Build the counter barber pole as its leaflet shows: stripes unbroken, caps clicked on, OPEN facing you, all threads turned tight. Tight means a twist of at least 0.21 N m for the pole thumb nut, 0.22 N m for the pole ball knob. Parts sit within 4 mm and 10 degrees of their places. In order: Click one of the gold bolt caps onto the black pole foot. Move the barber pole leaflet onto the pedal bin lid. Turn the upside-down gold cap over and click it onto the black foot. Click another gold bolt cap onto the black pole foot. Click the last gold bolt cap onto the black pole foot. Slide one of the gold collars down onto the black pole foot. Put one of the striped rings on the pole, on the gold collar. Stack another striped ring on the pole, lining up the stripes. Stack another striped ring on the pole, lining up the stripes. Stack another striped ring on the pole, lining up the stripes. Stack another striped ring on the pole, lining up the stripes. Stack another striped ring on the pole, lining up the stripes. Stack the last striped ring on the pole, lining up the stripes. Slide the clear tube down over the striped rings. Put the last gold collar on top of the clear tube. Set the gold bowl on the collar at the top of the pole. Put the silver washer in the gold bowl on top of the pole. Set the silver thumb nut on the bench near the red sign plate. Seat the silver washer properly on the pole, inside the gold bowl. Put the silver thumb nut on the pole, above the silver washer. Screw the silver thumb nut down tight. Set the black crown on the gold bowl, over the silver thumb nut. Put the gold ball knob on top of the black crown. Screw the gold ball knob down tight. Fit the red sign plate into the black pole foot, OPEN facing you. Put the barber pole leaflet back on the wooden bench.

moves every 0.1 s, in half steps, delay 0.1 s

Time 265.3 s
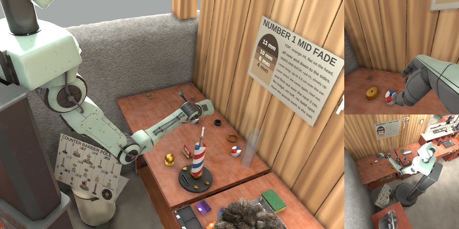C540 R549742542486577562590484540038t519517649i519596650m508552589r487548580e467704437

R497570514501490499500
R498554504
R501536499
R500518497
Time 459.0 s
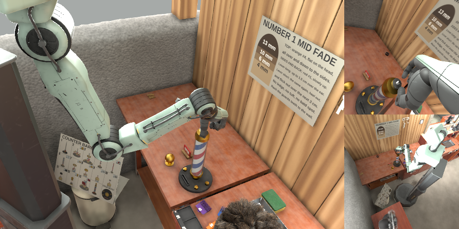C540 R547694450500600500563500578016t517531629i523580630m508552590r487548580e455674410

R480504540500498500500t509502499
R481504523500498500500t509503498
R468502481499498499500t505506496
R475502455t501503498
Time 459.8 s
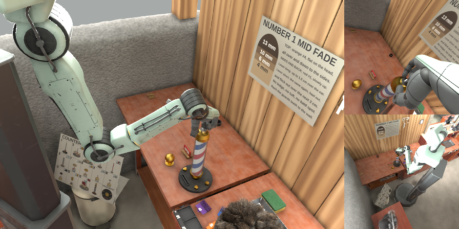C540 R539694449500600500560500580017t524532628i523585631m508552589r487548580e450675409

R514502468500498500500i500495499
R515500489500498500500i500495499
R531500534500498500500i500495499
R528498548
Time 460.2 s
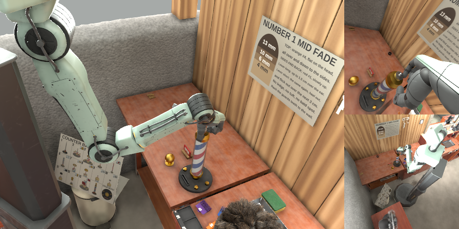C540 R544695445500600500559500581016t523532629i523581630m508552590r487548580e453674408

R502500526500498500500i500501500
R478502509501496499500i500502500
R468502513
R468502524500498500500t506501500
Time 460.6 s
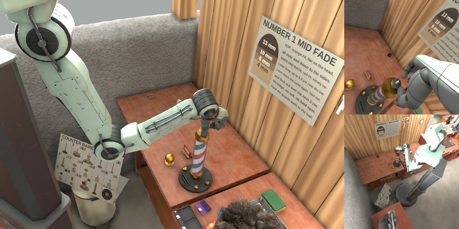C540 R547695451500600500557500582015t518532629i523580630m508552590r487548580e456673410

R476502539t509501499
R477504522500498500500
R467504482500498500500t507505496
R476502460499498501500t502504497
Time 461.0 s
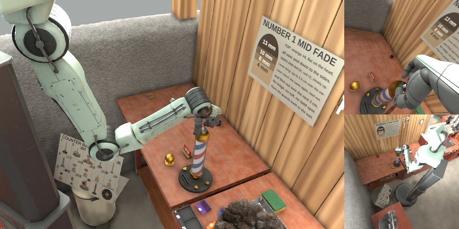C540 R540695453501600500556499583016t525531629i523581630m508553589r487548580e450675409

R498504469t498500500
R518506484501498501500t496499501
R529506481
R525506483499500501500
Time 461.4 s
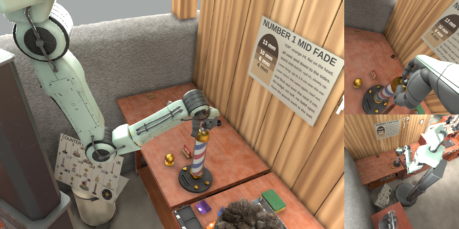C540 R540694449501600501554499584017t523532628i523584631m508552589r487548580e453674409

R512504489i499496499
Ri500496499
R496498498
Ri500496499
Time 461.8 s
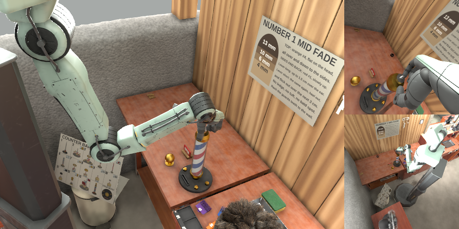C540 R543695447500600500554500584017t522531628i523583631m508552590r487548580e454674408

R499500496i500495499
R499500484500498500500
R504500480
R519500512500498500500i501494498
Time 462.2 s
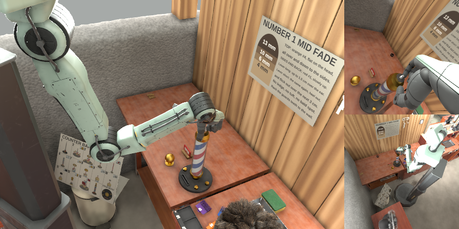C540 R543695446500600500554500584017t522531628i522583631m508552590r487548580e454674408

R531500548
R514500539500498500500i500500499
R487500512500496500500i499503501
R471500508
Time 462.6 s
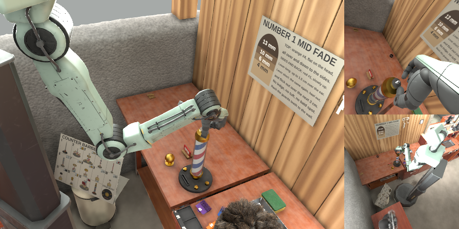C540 R547695451500600499552501585016t520530629i523578629m508552590r487548580e458673410

R468500516501498499500t504501500
R474500527i500501500
R479502533500498500500t507503499
R474502502500498500500t506505498
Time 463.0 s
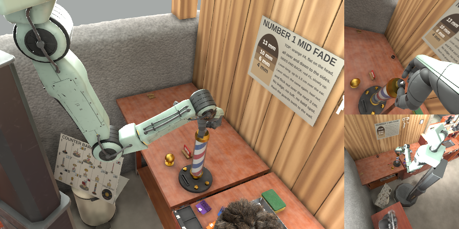C540 R542695453500600500551500586020t521528631i523581631m508552590r487548580e454674410

R470502462500498500500t503506497
R489502461t500502498
R511506479499498501500t498499500
R525506485499498501500
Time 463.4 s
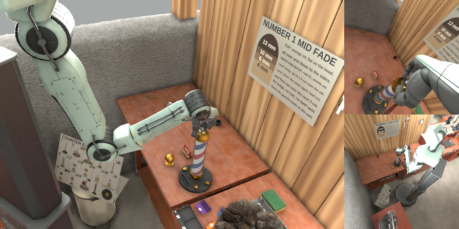C540 R538694450501600501549499587015t525533628i523582631m508553588r487548580e451674409

R530508483t498499501
R524506475i500495499
R514502476500498500500
R518498513500496500500i500495499
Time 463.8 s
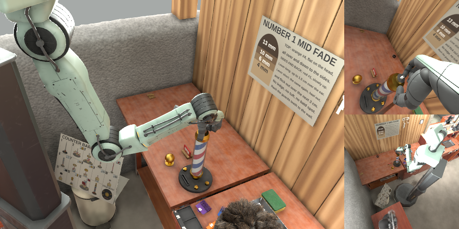C540 R544695446500600500548500588016t522532629i523582631m508552590r487548580e456673408

R526498552
R511500541500498500500i499500500
R487500512i500502500
R472500505501498499500t502502499
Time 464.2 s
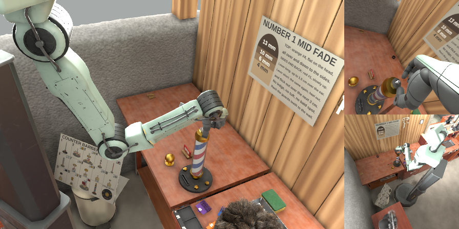C540 R548695452500600500546501589017t520530629i523579630m508552590r487548580e461672410

R467500512t504501499
R469502526500498500500t506501499
R475502532t508502498
R473502501500498500500t508504497
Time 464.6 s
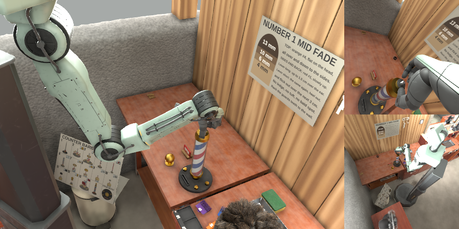C540 R543695452500600500545500589019t518529630i523581630m508552590r487548580e457673410

R474502461t503505497
R492502459499498501500t500502499
R509508478t498500501
R525508485t497499501
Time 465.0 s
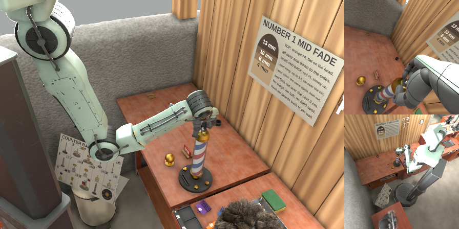C540 R539694450501600500543500591016t525533628i523583630m508553588r487548580e454674409

R530508483499498501500m499499501
R525506477i500495500
R515502478500498500500
R516500515i500495499m500501500
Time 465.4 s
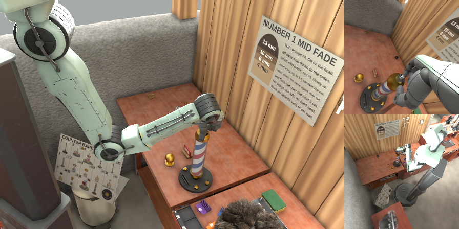C540 R544695447500600499542501591017t523532629i523583631m507552590r487548580e458673408

R522500550500498500500i500496499
R508500541500498500500i500499500
R487500512i500501500
R472500505501498499500i500502500
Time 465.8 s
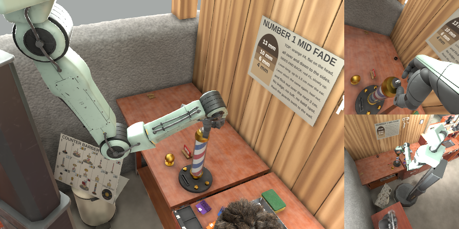C540 R547695452500600499540501592016t520531629i523579630m507553590r487548580e461672410

R466500510
R468500524500498500500t505501499
R476502530500498500500t507502499
R476504498500498500500
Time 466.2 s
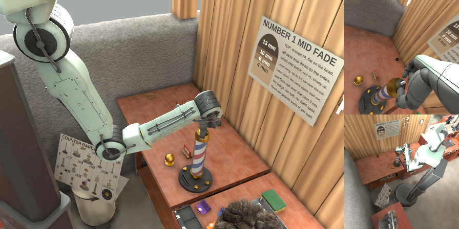C540 R542695453500600500538500592020t521528631i523581630m507553590r487548580e457673410

R477502458500498500500t502505497
R494502459t499502499
R509508475499498501500t498500500m501496499
R520510484m501497500
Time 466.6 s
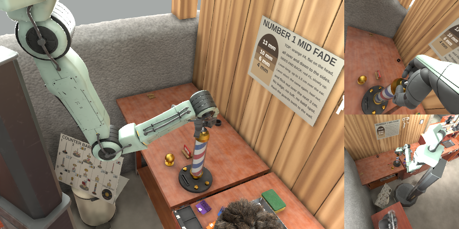C540 R540694450501600500537500593016t524533628i523582630m507554588r487548580e456673409

R527506485i500498500m501498501
R525504480500500500500t499499500i500495499m500500501
R516502479501498501500m499501500
R518500516i500495499
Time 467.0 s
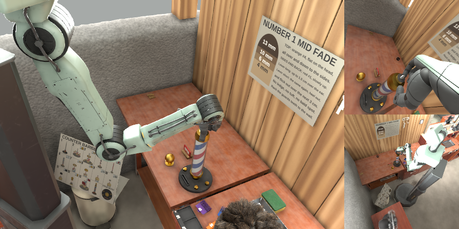C540 R545696446500600500535500594017t523531628i523583631m508552590r487548580e460672408

R521500552500498500500
R504500540499496499500i500499500
R484500509i500501500
R472500502
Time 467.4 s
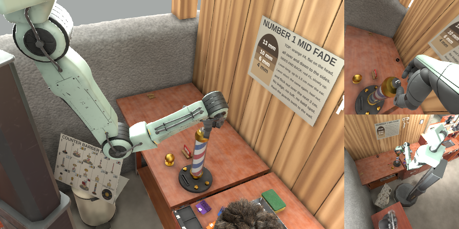C540 R547695452500600499533501594017t520530629i523580630m507553589r487548580e463671410

R466500507501498501500t504502500i500501500
R468500522
R474502527500498500500t507503499
R476502495
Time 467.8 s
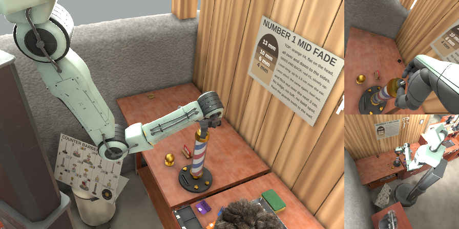C540 R542695452499600500532500595019t519528631i523581630m507553589r487548580e460672410

R480502455499498499500t502506497
R496502457t499502499
R511508476500498503500t498499500m501498500
R523510487m501498501
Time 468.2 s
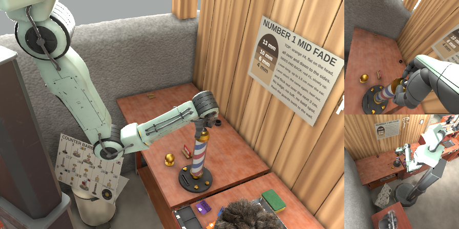C540 R539694450501600499530500595015t525533628i523582630m507554588r487548580e457673409

R530508486m501498502
R526506481500498500500i500495499m500499501
R518504481t499500500i500494499
R516500518500498500500
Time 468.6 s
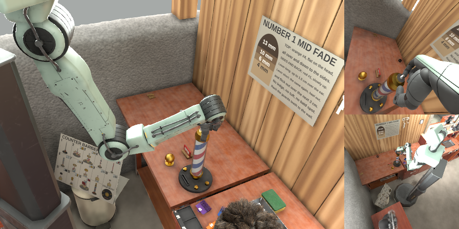C540 R545696447500600500529500596017t523531629i523583631m508552590r487548580e462671408

R517498553i500496499
R503498541499498499500i500499500m500501500
R484500509i500501500
R472500499501498499500
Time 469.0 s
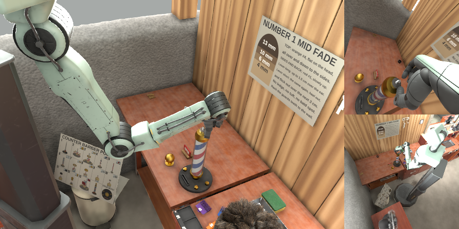C540 R547695453500600499527501596016t521530629i523579630m508552590r487548580e465670411

R466500505501498501500t504501499i500502500
R467500520501498501500
R472502526500498500500t507502499
R473502495499498499500t508504498
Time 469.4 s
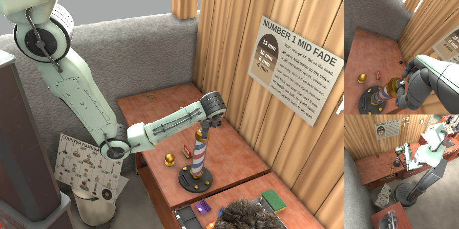C540 R542695452500600501526500597020t519528631i523581630m508553590r487548580e460672410

R477502458499498499500t505506497
R494504462499498501500
R509508478t498500500m500496498
R522510482501500501500t497499501m500496499
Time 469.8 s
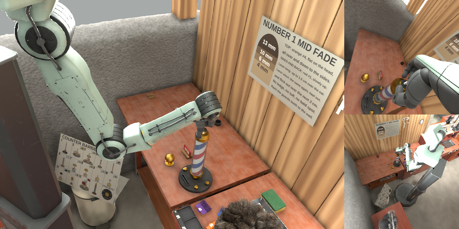C540 R540694451501600500523500597016t525533628i523581630m508556590r487548580e459672409

R526508487501498501500m500497500
R520504492i500496500m500499500
Ri500494499m500501500
R500500497
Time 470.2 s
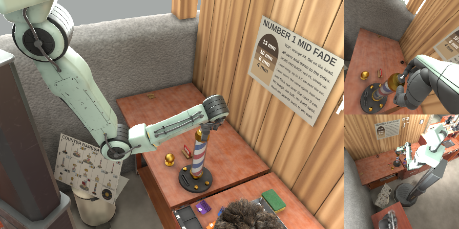C540 R544695448500600500522500597016t523532629i523584631m508551589r487548580e464671409

hold
R497498494i500496500
R505500485
R512500483500498500500i501495498
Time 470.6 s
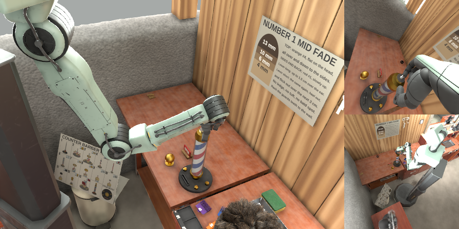C540 R544695448500600500523500597017t522532629i522583632m508553589r487548580e464671408

R516500518
R515500554500498500500i501494498
R500498541i500499500
R481500506501496499500i500502501
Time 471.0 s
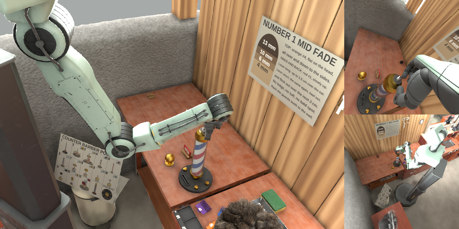C540 R547695453499600499521501598015t521531629i523578630m508553589r487548580e467669411

R470500498
R465502503500498500500i500502500
R464502514t507500500
R465502524500498500500t509500499
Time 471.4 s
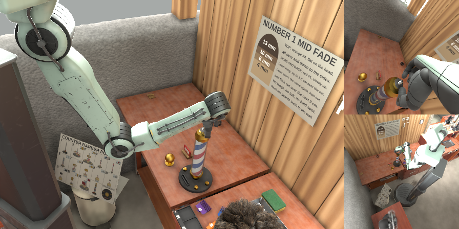C540 R545695452500600500519500598015t515532629i523580631m508553589r487548580e464671410

R466502507
R469504488499498501500t516502497
R488504487t518503497
R512500492t511503497
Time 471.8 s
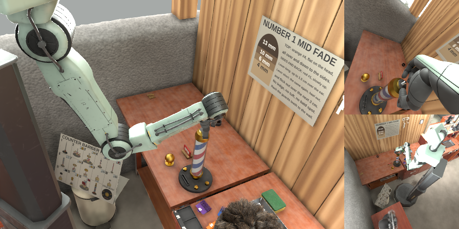C540 R541695452499600500517500599017t519531629i523580630m508553589r487548580e462671410

R517502492t505502499
hold
R504500496t498501501
R500500500t496500501
